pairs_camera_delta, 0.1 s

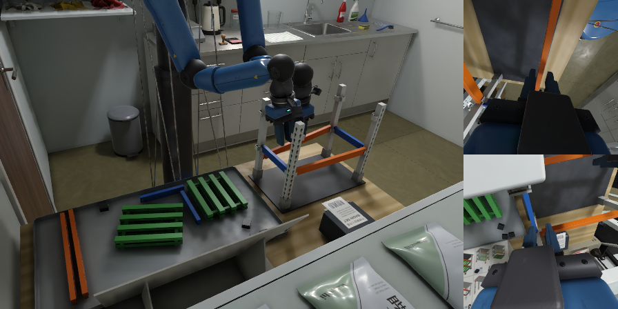R 163 -47 988, 14 83 54, 87 -36 34, 21. L 244 -79 1163, 10 79 61, -48 -50 72, 22. Base. Camera 730, 5 -83 -56

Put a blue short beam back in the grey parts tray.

R: position x=+0 y=+0 z=+0 | L: position x=+0 y=+2 z=+2 rotation rx=+0.5 ry=+0.1 rz=-0.1 | base forward=+0 left=+0 turn_left=+0.0
